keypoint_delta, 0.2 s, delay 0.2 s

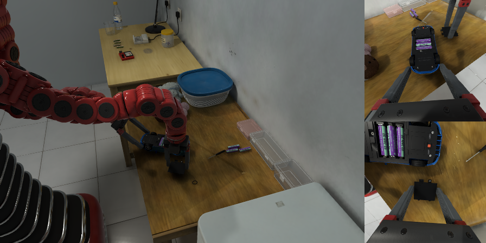R -29 741 687, 1 100 3, 97 0 -22, 60. L -170 730 822, 72 68 -15, -20 0 -98, 78. Camera 776, -1 62 79, 100 2 0

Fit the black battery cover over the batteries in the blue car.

R499442508495497484479502535 L500500500501500507498500492
